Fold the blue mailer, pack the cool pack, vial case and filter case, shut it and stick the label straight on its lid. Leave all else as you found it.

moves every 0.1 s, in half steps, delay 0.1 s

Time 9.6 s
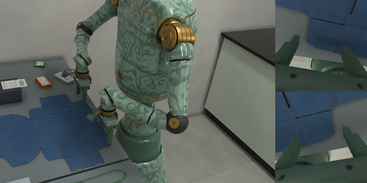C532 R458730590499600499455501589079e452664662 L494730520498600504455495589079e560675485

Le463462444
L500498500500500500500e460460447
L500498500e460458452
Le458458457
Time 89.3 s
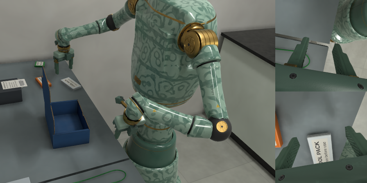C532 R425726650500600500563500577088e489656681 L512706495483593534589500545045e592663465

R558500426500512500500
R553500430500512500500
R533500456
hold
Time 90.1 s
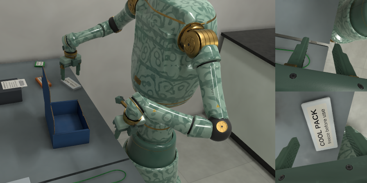C532 R437726635500600500570500572088e492659680 L512706495483593534589500545045e592663465

R499564503500502500490e516536472
R501562502
R501540502
R501518502
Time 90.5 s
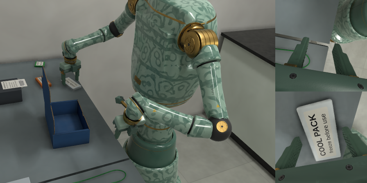C532 R436737635500600500570499571078e494665675 L512706495483593534589500545045e592663465

hold
R500500500
R500500500498500501477
hold
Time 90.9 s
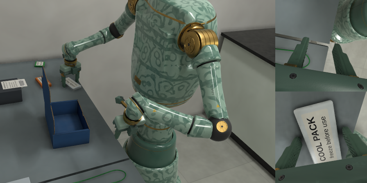C532 R436738635500600500570500571078e495665675 L512706495483593534589500545045e593663465

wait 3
R500498500500500500496
hold
hold
R500448500
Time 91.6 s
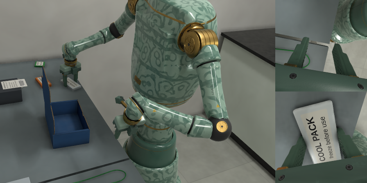C532 R437738635500600500570500571058e495665675 L512706495483593534589500545045e592663465

R500400496500498500500
R503382475500492500500
R507398449501484497500
R508432416501476497500
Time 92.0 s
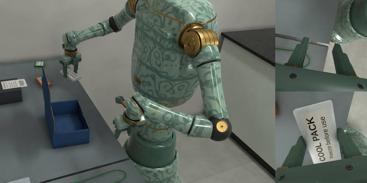C532 R437718631500600500566500575058e489657681 L512706496483593534589500545045e593663465

R512466389499468498500e457530444
R515488375498462501500e461548423
R515496375498462501500e464548415
R515500376500462500500e464540409
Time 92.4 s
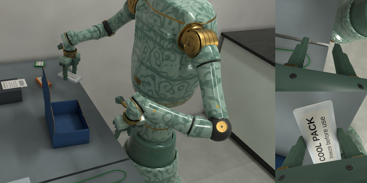C532 R440714607500600500546500589058e481664667 L512706495483593534589500545045e592663465

R515500375500462500500e466534404
R513500375498462501500e471530399
R514500377497462499500e476524397
R515500376500462500500e479518394
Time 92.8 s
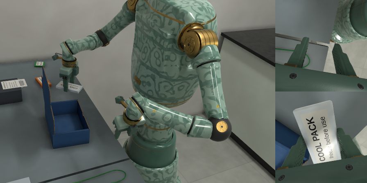C532 R444714581500600500519500598058e475670646 L512706495483593534589500545045e592663465

R515498376498464501500e484510390
R515498376498464501500
R515498376498462501500
R515500376498462501500
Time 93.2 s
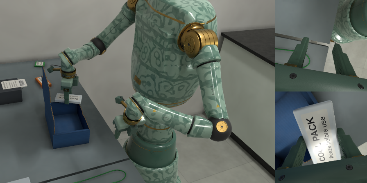C532 R447714555500600501492499600058e473671622 L512706495483593534589500545045e592663465

R515500376497462499500
R514500377497462499500
R513500386498466501500
R508498427498478501500
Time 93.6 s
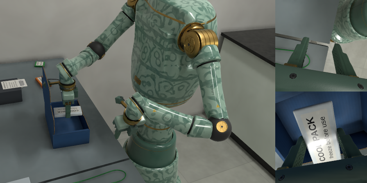C532 R451714528500600501464499593058e473665599 L512706495483593534589500545045e592663465

R504498472498492501500
hold
hold
hold
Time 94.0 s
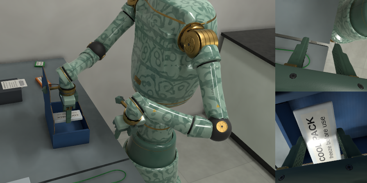C532 R451714527500600500463500593058e474664596 L512706496483593534589500545045e592663465

hold
R499540503
R496578502
R496598502
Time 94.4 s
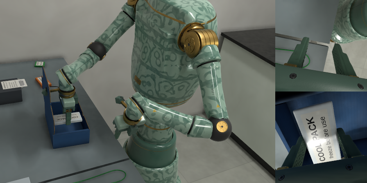C532 R451722527500600500463500593058e475664595 L512706495483593534589500545045e593663465

R494592500
R496568502
R498540501498500501510
R500516500
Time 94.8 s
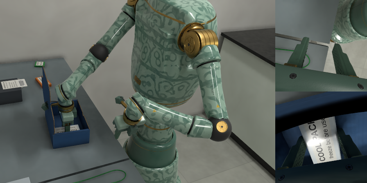C532 R450737527500600500463500593067e478664592 L512706495483593534589500545045e592663465

hold
R501500502
hold
hold
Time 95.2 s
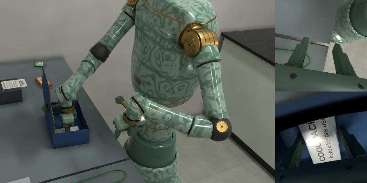C532 R450737527500600500463500593068e478665592 L512706495483593534589500545045e592663465

R500500500
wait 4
R502448499
R501396502
R494380516500504500500
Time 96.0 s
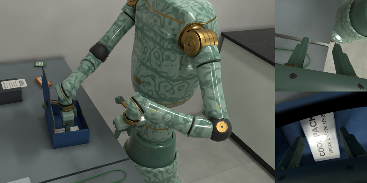C532 R450727527500600499463501593068e476665595 L512706495483593534589500545045e592663465

R488398538502512499505e476500541
R479436574502522499500
R469474606502530499505
R464496626502536499500
